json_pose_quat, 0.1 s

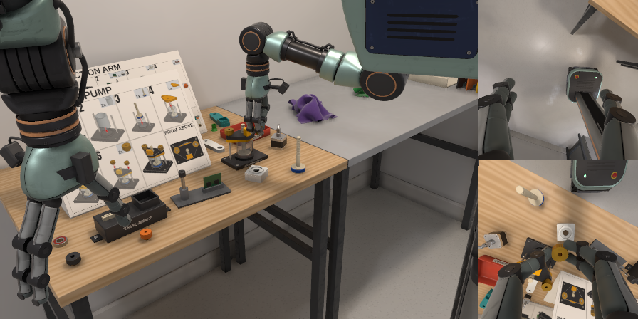R 460 -339 144, 0 -1 -100, -4 100 -1, 17, tips 0 -17 145, 12 16 146, -12 17 147. L 376 356 265, 0 0 -100, 0 -100 0, 126, tips 0 75 145, 12 -74 147, -12 -74 147. Base. Camera 4 639 586, 42 -79 -45, -89 -45 -5
{"right": {"position": [0.460, -0.339, 0.144], "rotation": [0.002, -0.018, 1.000, -0.003], "gripper": 0.017, "thumb": [0.000, -0.017, 0.145], "index": [0.012, 0.016, 0.146], "middle": [-0.012, 0.017, 0.147]}, "left": {"position": [0.376, 0.356, 0.265], "rotation": [0.000, 1.000, 0.000, -0.001], "gripper": 0.126, "thumb": [0.000, 0.075, 0.145], "index": [0.012, -0.074, 0.147], "middle": [-0.012, -0.074, 0.147]}, "base": [0.000, 0.000, 0.000]}

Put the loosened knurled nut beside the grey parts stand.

{"right": {"position": [0.445, -0.299, 0.144], "rotation": [-0.001, 0.025, 1.000, 0.000], "gripper": 0.002, "thumb": [0.000, -0.008, 0.142], "index": [0.012, 0.010, 0.144], "middle": [-0.012, 0.008, 0.144]}}
